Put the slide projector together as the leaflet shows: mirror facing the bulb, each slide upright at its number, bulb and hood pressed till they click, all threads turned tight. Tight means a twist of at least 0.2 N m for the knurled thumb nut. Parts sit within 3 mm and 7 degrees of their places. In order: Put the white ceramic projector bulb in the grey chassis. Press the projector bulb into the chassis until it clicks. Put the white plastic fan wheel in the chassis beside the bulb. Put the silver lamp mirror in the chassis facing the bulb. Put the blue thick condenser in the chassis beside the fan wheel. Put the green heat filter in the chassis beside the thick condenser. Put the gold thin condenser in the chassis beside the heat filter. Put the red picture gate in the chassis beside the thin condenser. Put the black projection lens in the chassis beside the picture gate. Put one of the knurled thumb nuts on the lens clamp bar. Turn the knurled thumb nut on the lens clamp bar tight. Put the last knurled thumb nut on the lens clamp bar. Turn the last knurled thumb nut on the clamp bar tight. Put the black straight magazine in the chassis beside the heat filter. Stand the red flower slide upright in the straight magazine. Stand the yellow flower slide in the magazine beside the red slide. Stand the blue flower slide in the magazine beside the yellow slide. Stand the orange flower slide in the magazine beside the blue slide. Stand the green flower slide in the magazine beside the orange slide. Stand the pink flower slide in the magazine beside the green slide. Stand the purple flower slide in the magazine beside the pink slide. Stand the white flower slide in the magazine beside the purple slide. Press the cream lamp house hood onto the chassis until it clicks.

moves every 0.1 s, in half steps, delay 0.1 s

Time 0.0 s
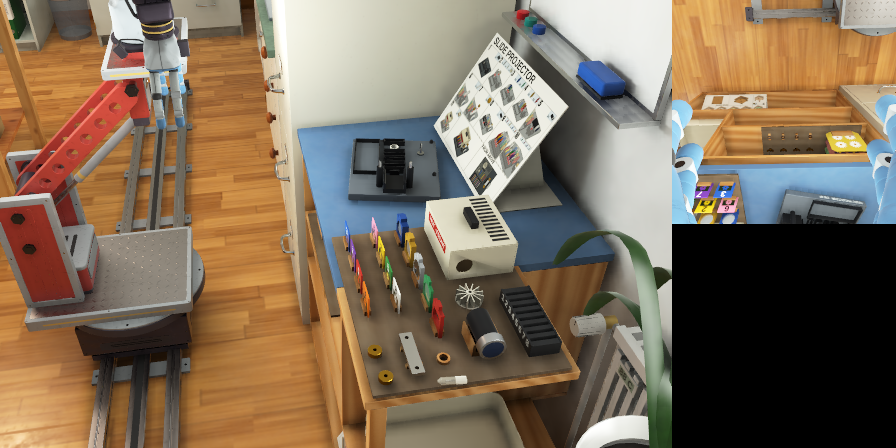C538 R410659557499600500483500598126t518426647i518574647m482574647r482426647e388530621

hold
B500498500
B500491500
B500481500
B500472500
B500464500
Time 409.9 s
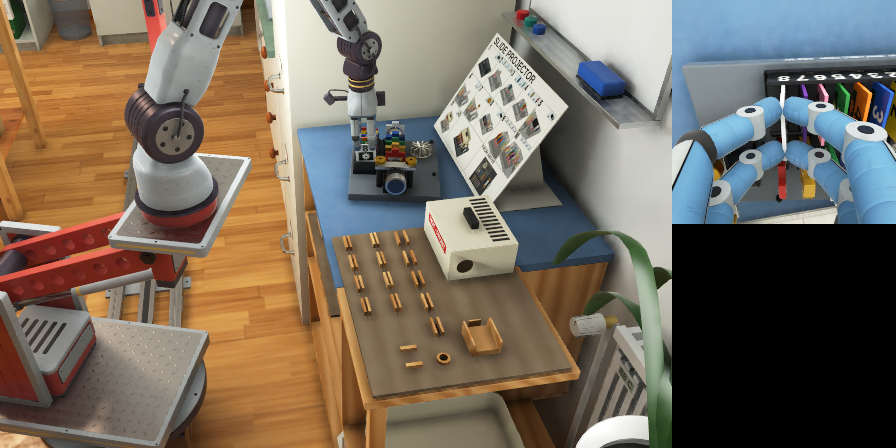C538 R514707597505600499508500600000t519492646i518507647m482508646r482493647e460569567

R504510499503500506500
R503508495504500501500
R501508496504500501500
R499510496504500499500
R500512498504500499500t500506497i500492497m500493497r500508497
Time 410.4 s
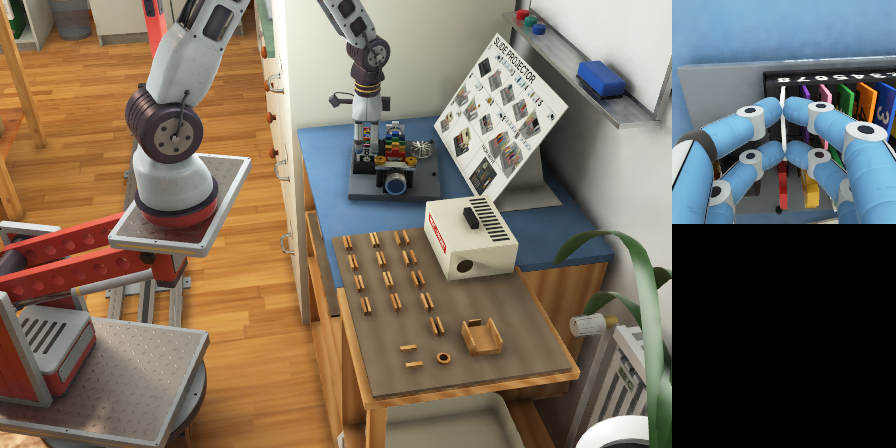C538 R514710596501600503508497600000t519492646i518507647m482508646r482493647e464571567

R500510500
R500508500
R500504500
hold
hold
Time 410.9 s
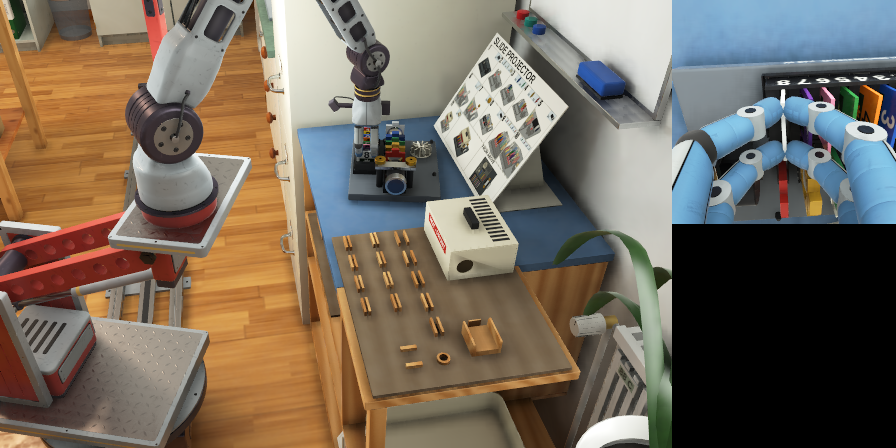C538 R515711596501600504508496600000t519492646i518507647m482508646r482493647e465572567

Rt500503498i500495498m500495498r500505498
Rt500501500i500499500m500499500r500501500
Rt500499500i500501500m500501500r500499500
hold
Rt500499500i500501500m500501500r500499500
Rt500499500i500502500m500501500r500499500
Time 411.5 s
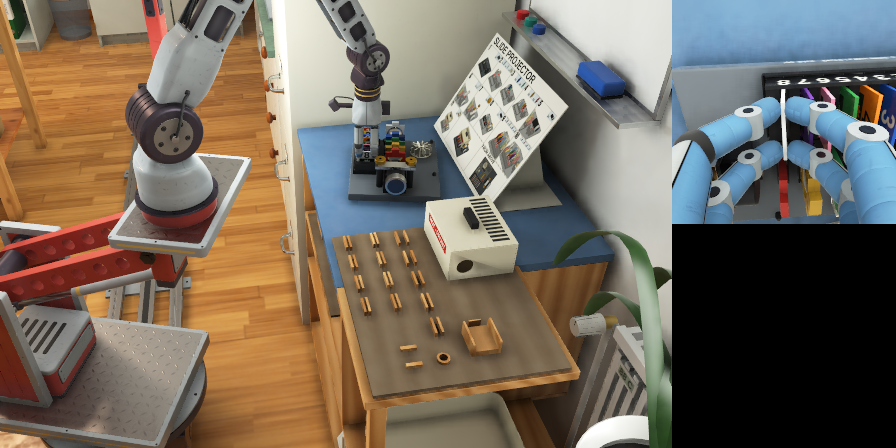C538 R515711596501600504508496600002t519491646i518508647m482509647r482491647e465572567

Rt500496500i500505500m500504500r500496500
Rt500495500i500509500m500507500r500494500
Ri500509500m500507500
Ri500509500m500507500
Ri500508501m500507501
Ri500508502
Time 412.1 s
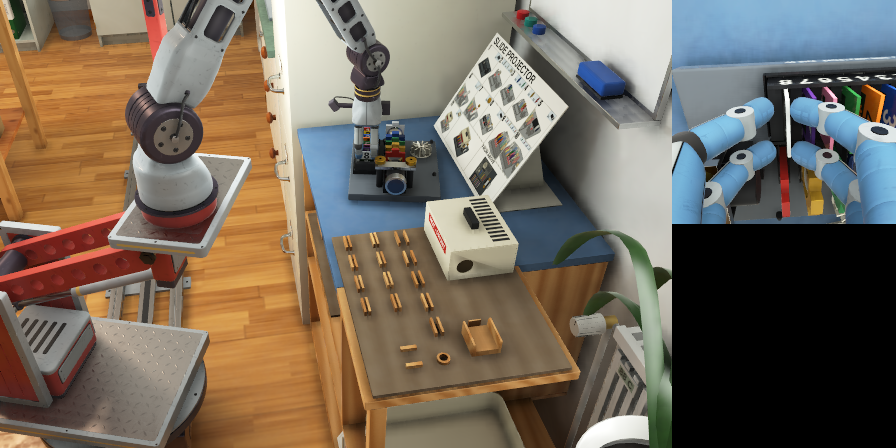C538 R514711596501600504508496600011t519486646i518513645m482513645r482486647e465572567

R500500500i500508502m500507502
R500500498i500508502
R500498498i500508503
R500496498m500505502
R500488498m500504502
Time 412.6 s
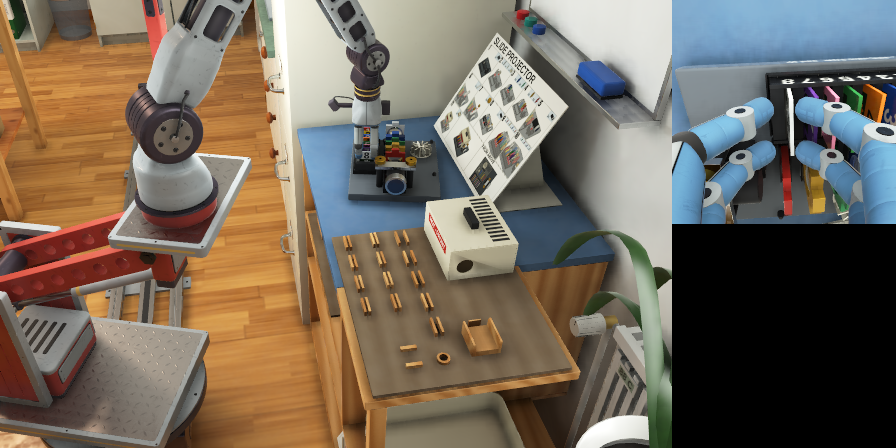C538 R514710595501600504507496600015t519486646i518517646m482517646r482485647e465572566

R502470498i500504502
R505452493500504500500i500500501m500498500
R515438479500512500500i500495499m500496499
R530438459500522500500i500494499m500495499
R550456430500536500500
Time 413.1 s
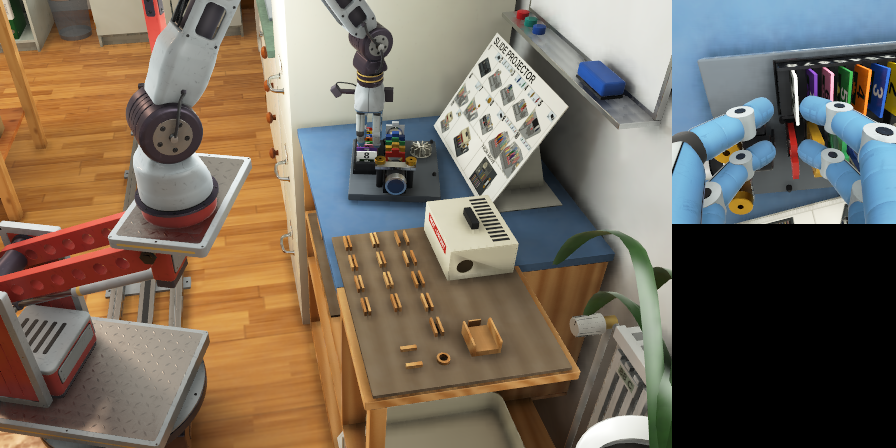C538 R518697590501600504516496599016t519486646i518517647m482517647r482485647e458566560

R567476407498548502500
R573486398498554502500
R573490398498554500500
R575492395498554500500
R575492395498554500500
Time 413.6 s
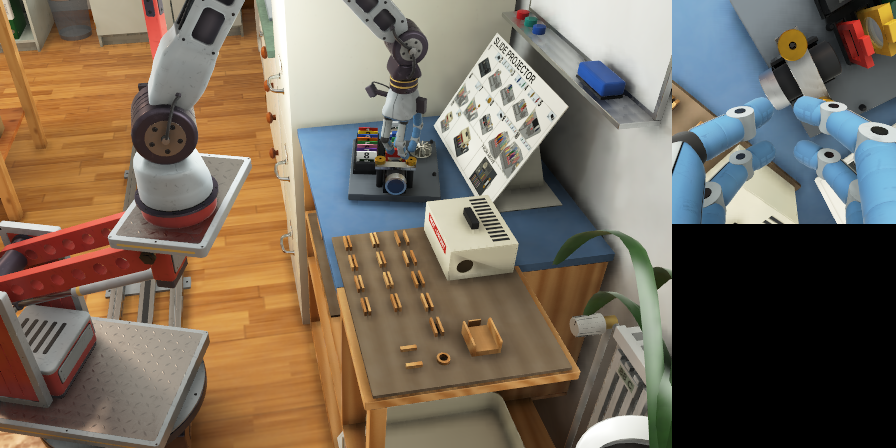C538 R534693567501600502556497583014t519486646i518515647m482515647r482485647e464567550

R575492395498556500500
R575490395498556500500
R575492395498554502500
R572492400498552502500
R568492405498550500500
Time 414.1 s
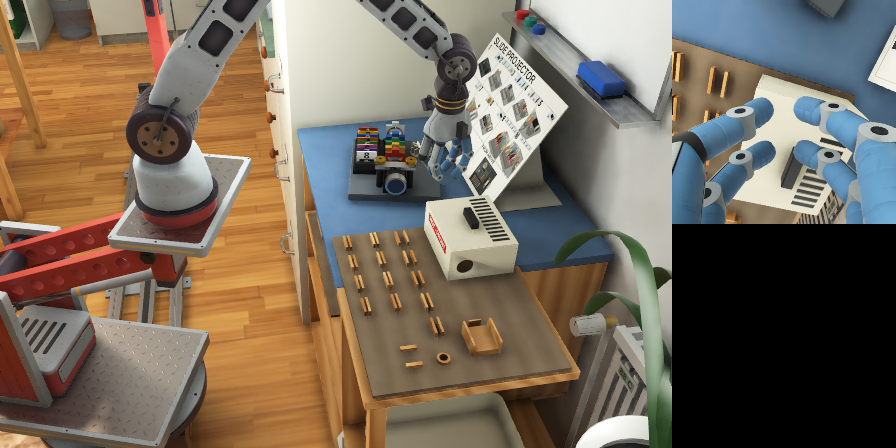C538 R555691538500600501590499544014t519486646i518515647m482515647r482485647e475574539

R558496418498542500500
R538514448500528500500
R518524475500514500500
R507516491
R502504498498502498500
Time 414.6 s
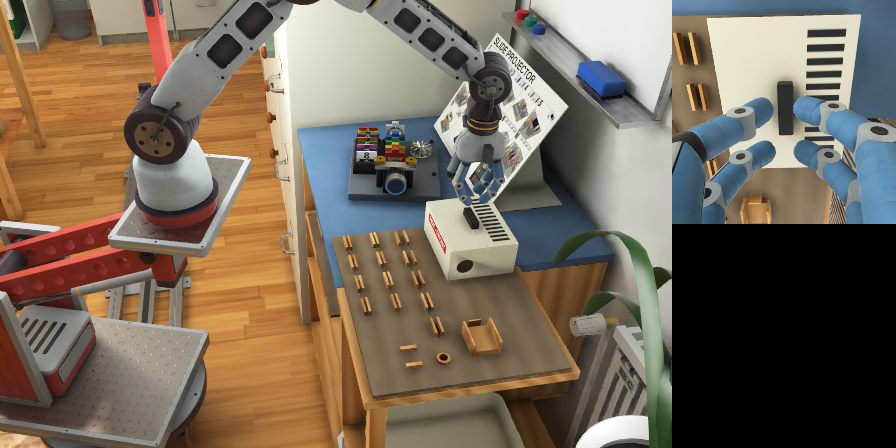C538 R565693523500600501598500518014t519486646i518515647m482515647r482485647e484582530

hold
hold
R500512500500498500500t500497501i500502500m500502500r500498500
R502524498t500494501i500506500m500506500r500494500
R502532498t500492500i500508499m500508500r500492499
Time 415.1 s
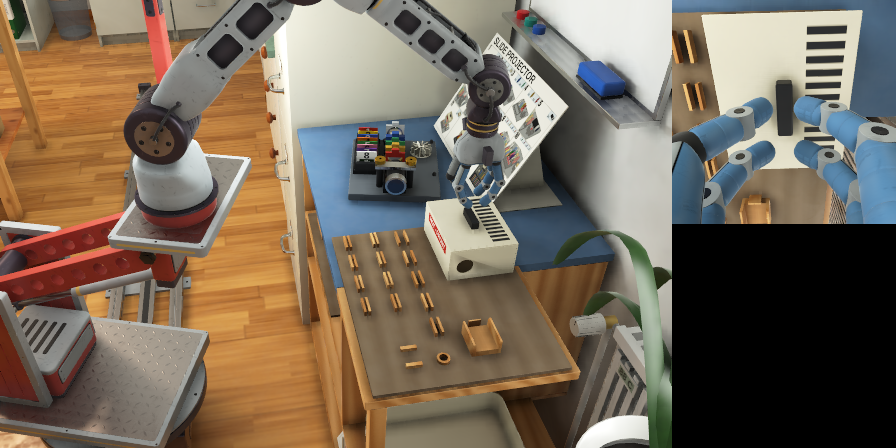C538 R565695523500600500598500518016t519484647i518516647m482516647r482484647e485582530

R500532498i500506500
R500530498r500496500
R500528498
R500528500
R500526500
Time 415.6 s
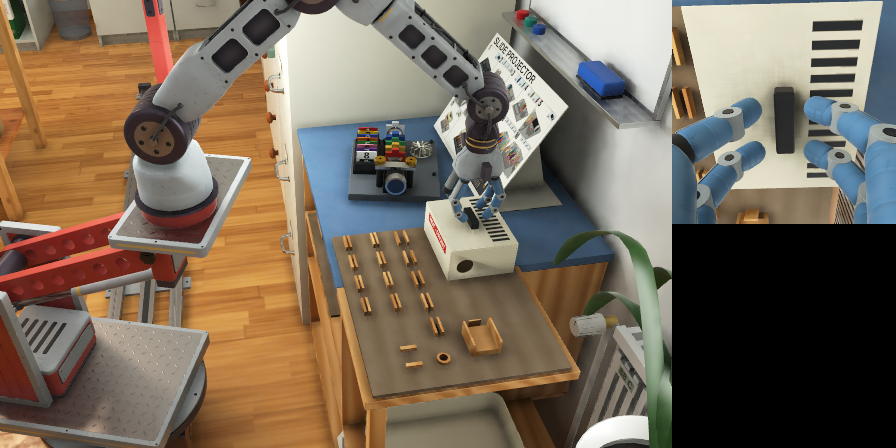C538 R565704522500600500598500518030t519477646i518523647m482523647r482477647e489586530

R500516500
hold
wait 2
Rt500503500i500496500m500496500r500504500
Rt500505500i500494500m500495500r500505500
Rm500495500r500505500
